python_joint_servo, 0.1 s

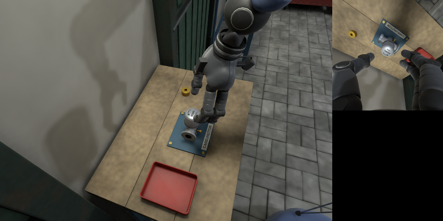R joints 133 28 -110 116 -70 20 52, 700 -48 169, 25 7 -97, -57 81 -9, 70, tips 0 -47 177, 15 45 178, -15 45 178. Torso joints 512. Camera 589 299 599, 33 -52 -79, -89 -45 -8
arm.servo_j([2.319, 0.492, -1.918, 2.029, -1.220, 0.345, 0.916])
arm.gripper.move(0.070)
arm.move_thumb(0.000, -0.047, 0.177)
arm.move_index(0.015, 0.045, 0.178)
arm.move_middle(-0.015, 0.045, 0.178)
torso.move(0.512)

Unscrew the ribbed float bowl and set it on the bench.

arm.servo_j([2.317, 0.437, -1.972, 1.934, -1.229, 0.469, 1.303])
torso.move(0.513)
